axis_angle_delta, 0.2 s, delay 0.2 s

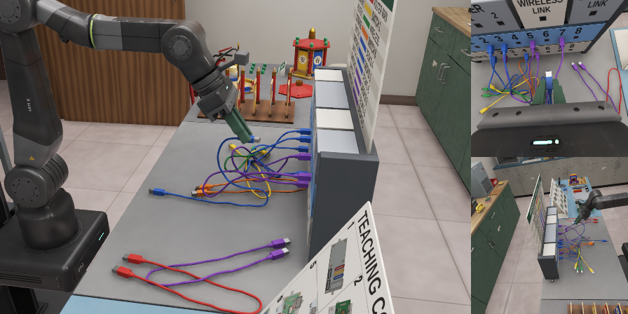R 602 -46 197, 55 0 -84, 0 -100 0, 13. Base. Camera 699 -854 591, -13 87 -48, 99 14 0

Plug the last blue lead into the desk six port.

position: 5.3 0.0 -2.7; rotation: 0.01 1.00 -0.09 0.1; gripper: 0.0
base: 0.0 0.0 0.0
